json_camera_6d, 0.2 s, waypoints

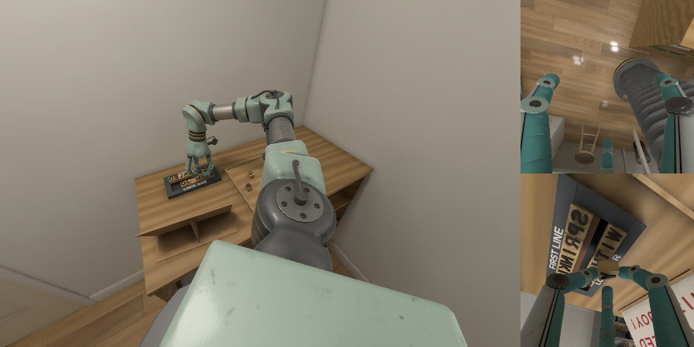R -256 -4 721, -16 83 53, 46 54 -70, 29, tips 0 -23 147, 21 14 147, -17 10 146. L -428 324 126, 0 73 68, 27 -66 70, 142, tips 0 82 147, 71 -41 147, -71 -41 147. Base. Head -74 43. Camera 1412, 0 -73 -68
{"right": {"position": [-0.256, -0.004, 0.721], "rotation": [0.870, -0.133, 0.475, 0.464, 0.543, -0.700], "gripper": 0.029, "thumb": [0.000, -0.023, 0.147], "index": [0.021, 0.014, 0.147], "middle": [-0.017, 0.010, 0.146]}, "left": {"position": [-0.428, 0.324, 0.126], "rotation": [-0.962, -0.189, 0.199, 0.274, -0.656, 0.703], "gripper": 0.142, "thumb": [0.000, 0.082, 0.147], "index": [0.071, -0.041, 0.147], "middle": [-0.071, -0.041, 0.147]}, "base": [0.000, 0.000, 0.000], "head": [-1.292, 0.751]}

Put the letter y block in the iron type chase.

{"right": {"position": [-0.330, 0.016, 0.707], "rotation": [0.949, 0.134, 0.285, 0.158, 0.578, -0.800], "gripper": 0.015, "thumb": [0.000, -0.019, 0.146], "index": [0.018, 0.010, 0.145], "middle": [-0.017, 0.010, 0.145]}, "left": {"position": [-0.428, 0.324, 0.126], "rotation": [-0.962, -0.189, 0.199, 0.274, -0.657, 0.702], "gripper": 0.142, "thumb": [0.000, 0.082, 0.147], "index": [0.071, -0.041, 0.147], "middle": [-0.071, -0.041, 0.147]}, "base": [0.000, 0.000, 0.000], "head": [-1.292, 0.751]}
